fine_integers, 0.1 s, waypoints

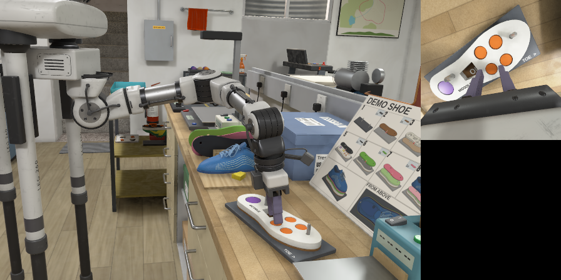R 767 -273 55, 18 2 -98, 15 -99 1, 34. Base. Camera 626 -1043 445, -2 96 -27, 100 4 4
76741,-27299,5539,-31127,-2325,-2838,3436,0,0,0

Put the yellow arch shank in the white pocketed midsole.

76664,-24441,7126,-31148,-2377,-2775,3436,-1,-13,0
